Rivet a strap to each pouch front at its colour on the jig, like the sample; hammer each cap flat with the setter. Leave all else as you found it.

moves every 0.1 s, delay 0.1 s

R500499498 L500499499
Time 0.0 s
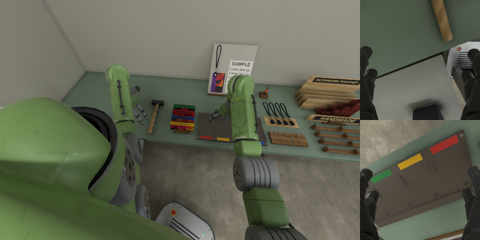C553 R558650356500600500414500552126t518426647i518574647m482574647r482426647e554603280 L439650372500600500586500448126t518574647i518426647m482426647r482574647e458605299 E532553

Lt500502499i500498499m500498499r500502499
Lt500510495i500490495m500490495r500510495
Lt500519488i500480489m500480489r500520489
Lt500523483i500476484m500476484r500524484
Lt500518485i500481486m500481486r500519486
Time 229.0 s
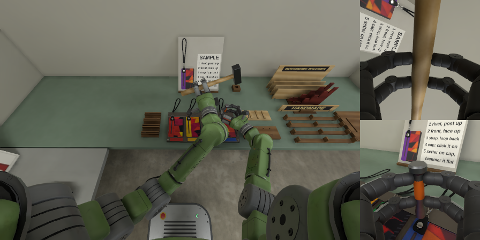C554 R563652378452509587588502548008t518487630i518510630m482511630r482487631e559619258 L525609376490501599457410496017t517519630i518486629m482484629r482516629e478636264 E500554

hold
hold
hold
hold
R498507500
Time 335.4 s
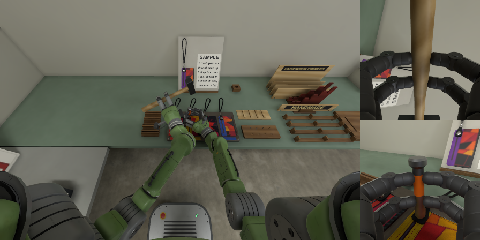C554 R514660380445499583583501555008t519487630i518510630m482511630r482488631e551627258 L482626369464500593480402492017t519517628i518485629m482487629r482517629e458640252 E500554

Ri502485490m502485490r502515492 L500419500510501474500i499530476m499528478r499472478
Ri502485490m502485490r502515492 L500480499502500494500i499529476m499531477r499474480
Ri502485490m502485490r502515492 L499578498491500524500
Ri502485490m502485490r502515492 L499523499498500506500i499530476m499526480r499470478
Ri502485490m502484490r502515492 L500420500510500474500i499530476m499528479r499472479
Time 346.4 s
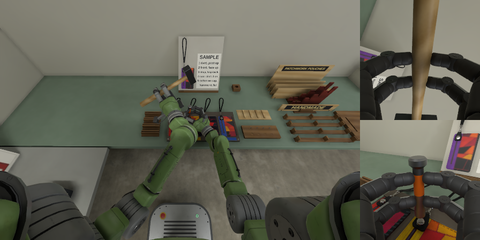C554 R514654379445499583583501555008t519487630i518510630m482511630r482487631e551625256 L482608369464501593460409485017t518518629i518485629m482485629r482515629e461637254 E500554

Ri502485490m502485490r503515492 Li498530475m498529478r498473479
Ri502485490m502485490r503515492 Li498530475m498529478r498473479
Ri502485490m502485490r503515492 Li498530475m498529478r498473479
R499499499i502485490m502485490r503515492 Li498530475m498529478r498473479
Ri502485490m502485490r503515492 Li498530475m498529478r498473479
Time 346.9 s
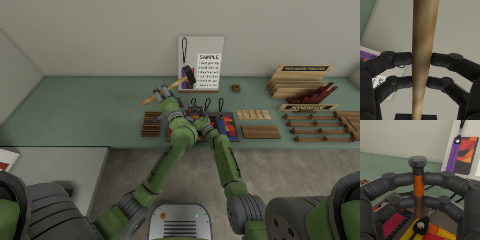C554 R514653379445499583583501555008t519487630i518510630m482511630r482487631e551624255 L482608369464501593460409485017t518518629i518485629m482485629r482515629e461637254 E500554

R499500498i502485490m502485490r503515492 Li498530475m498529478r498473479
R500506498i502485490m502485490r503515492 Li498530475m498529478r498473479
R500512499501501500500i502485490m502485490r503515492 Li498530475m498529478r498473479
R500513499i502485490m502485490r503515492 Li498530475m498529478r498473479
R500511499501500500500i502485490m502485490r503515492 Li498530475m498529478r498473479
R500510499i502485490m502485490r503515492 Li498530475m498529478r498473479
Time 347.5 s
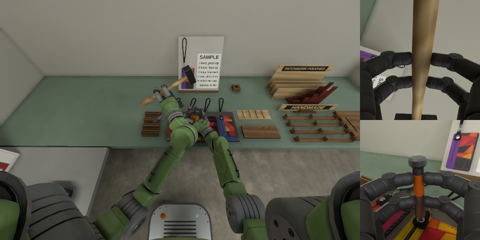C554 R514657379445498584584501555008t519487630i518510630m482511630r482487631e551627256 L482608369464501593460409485017t518518629i518485629m482485629r482515629e461637255 E500554

R500508499i502485490m502485490r503515492 Li498530475m498529478r498473479
Ri502485490m502485490r503516492 Li498530475m498529478r498473479
R499504498i502485490m502485490r503516492 Li498530475m497529478r497473479
Ri502485490m502485490r503515492 Li498530475m497529478r497473479
Ri502485490m502485490r503515492 Li498530475m497529478r497473479
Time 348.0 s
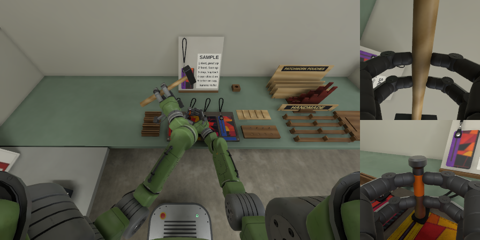C554 R514659380445497584584500555008t519487630i518510630m482511630r482488631e551628258 L482608369464501593460409485017t518518629i518485629m482485629r482515629e461637255 E500554

Ri502485490m502485490r503515492 L500501499i498530475m497529478r497473479
Ri503485490m502485490r503516492 L500510499500501502500i498530475m497529478r497473479
Ri503485490m502485490r503515492 L501529499497501508500i498530475m497529478r497473479
Ri503485490m502485490r503515492 L501585500490500526500i497530475m497529479r497473479
Ri503485490m503485490r503515492 L500617500486500537500i497530475m497529479r497473479
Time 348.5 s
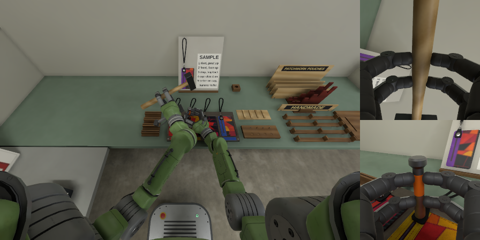C554 R514659380445497584584500555008t519487630i518510630m482511630r482487631e551628258 L483618369464500593471405489017t518518629i518485629m482485629r482516629e460639254 E500554

Ri503485490m503485490r503515492 L499524499497500507500i497530475m497528479r497472479
Ri503485490m503485490r503515492 L500419499510500473500i497530475m497528479r497472479
Ri503485490m503485490r503515492 L500479498502500493500i497529475m497530478r497474480
Ri503485490m503485490r503515492 L500578498490500524500i497530476m497530479r497473480
Ri503485490m503485490r503515492 L499523499497500506500i497530475m497526480r497470478
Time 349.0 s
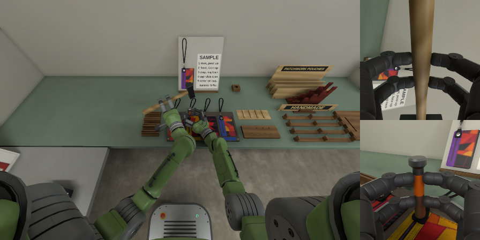C554 R514659380445497584584500555008t519487630i518510630m482511630r482488631e551628258 L483634369464501593487401496017t518518629i518485629m482485629r482515629e459640252 E500554

Ri503485490m503485490r503515492 L500419500510501474500i497530475m497528479r497472479
Ri503485490m503485490r503515492 L500481499502501494500i497529475m497531478r497474480
Ri503485489m503485490r503515492 L499578498490500524500i497530476m497530479r497473480
Ri503485490m503485490r503515492 L498524499497500506500i497530475m497526480r497470478
Ri503485490m503485490r503515492 L500421500510500474500i497530475m497528479r497472479
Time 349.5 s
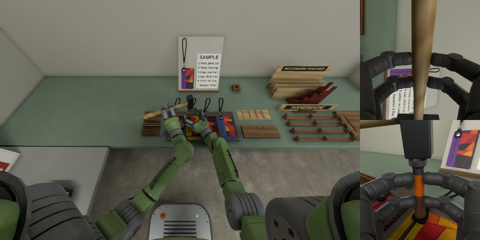C554 R514659380445497584584500555008t519487630i518510630m482511630r482487631e551628258 L483641369464501593494400499017t518517629i518485629m482487629r482517630e458641251 E500554

Ri503485490m503485490r503515492 L500482499502500494500i497529475m497531477r497474480
Ri503485490m503485490r503515492 L500579498491500525500i497530475m497530478r497473479
Ri503485490m503485490r503515492 L498523499498500506500i497530475m497526480r497470478
Ri503485490m503485490r503515492 L499420500510500474500i497530475m497528479r497472479
Ri503485489m503485490r503515492 L500482499501500494500i497529475m497531478r497474480
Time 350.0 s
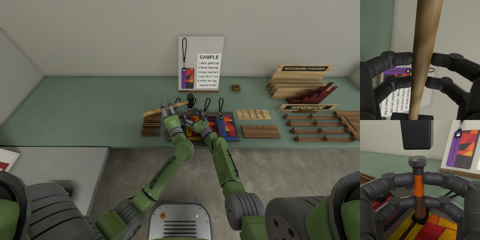C554 R514659380445497584584500555008t519487630i518510630m482511630r482487630e551628257 L483630369464500593483402493017t518518629i518485629m482484630r482514629e458641250 E500554

Ri503485489m503485490r503515492 L500580497490500524500i497530476m497530479r497474480
Ri503485490m503485490r503515492 L499524498498500506500i497530475m497526480r497470478
Ri503485490m503485490r503515492 L500420500510500474500i497530475m497528479r497472479
Ri503485490m503485490r503515492 L500481499501500494500i497529475m497531477r497474480
Ri503485490m503485490r503515492 L500580498490500524500i497530475m497530478r497473479
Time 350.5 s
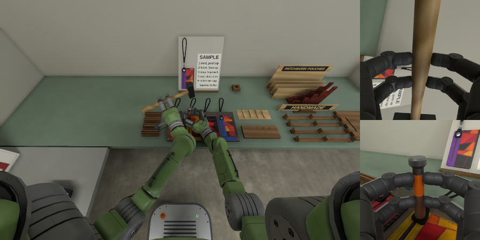C554 R514659380445498584584500555008t519487630i518510630m482511630r482487631e551628257 L483621370464499593475404489017t518518629i518485629m482486629r482516630e459640252 E500554

Ri503485490m503485490r503515492 L499525499498500506500i497530476m497526480r497470478
Ri503485490m503485490r503515492 L499421500510500475500t501481488i497530475m497528479r497472479
Ri503485490m503485490r503515492 L499482498502500494500i497529475m497531478r496474480
Ri503485489m503485490r503515492 L500579497490500524500t501481487i497530475m497530478r496474479
Ri503485490m503485490r503515492 L499524499497500506500t503481485i497530475m496527480r496471479
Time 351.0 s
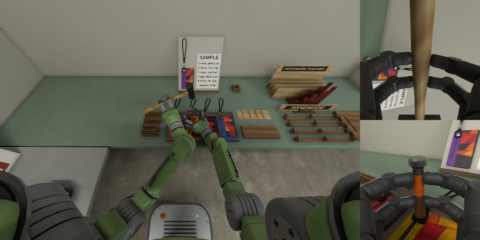C554 R514659380445497584584500555008t519487630i518510630m482511630r482488631e551628258 L483634369464501593486401496017t516517629i518485630m482484630r482515629e459640252 E500554

Ri503485490m503485490r503515492 L500421500510501475500i497530474m496529479r496473479
Ri503485489m503485490r503515492 L500482499502500494500i496529475m496531478r496475481
Ri503485489m503485490r503515492 L499580498490500524500i496530475m496530478r496474480
Ri503485490m503485490r503515492 L499524499497500506500i496530476m496527481r496471479
Ri503485490m503485490r503515492 L500421500510500475500i496530475m496528480r496472479
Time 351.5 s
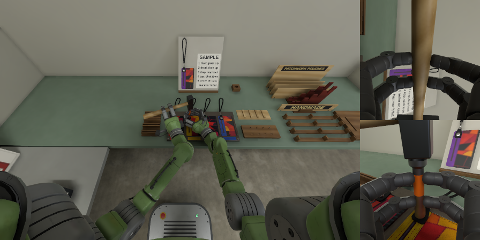C554 R514659380445497584584500555008t519487630i518510630m482511630r482487631e551628258 L483641370464500593494400498017t517518628i518484629m482487629r482517629e458641251 E500554

Ri503485490m503485490r503515492 L500482499502500494500i496529476m496531479r496475481
Ri503485490m503485491r503515493 L499578498490500524500i496530475m496530478r496474480
Ri503485490m503485490r503515492 L498524498497500506500i496530475m496527480r496471479
Ri503485490m503485490r503515492 L500420500510500475500i496530475m496528480r496472479
Ri503485490m503485490r503515492 L500481499502500494500i496529476m496531479r496475481
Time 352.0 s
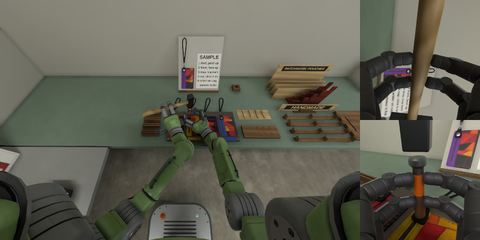C554 R514659380445498584584500555008t519487630i518510630m482511630r482487631e551628257 L483630369464500593483402493017t517518628i518485629m482483629r482514629e458641250 E500554

Ri503485490m503485490r503515492 L500579498490500524500i496530476m496530479r495474481
Ri503485490m503485490r503515492 L499524498497500506500i496530476m495527481r495471479
Ri503485490m503485490r503515492 L500420500510501474500i496530476m495528480r495472480
Ri503485489m503485490r503515492 L500482499502500494500i496529476m495531478r495475481
Ri503485490m503485491r503515493 L499579498490500525500i495529475m495530478r495474480
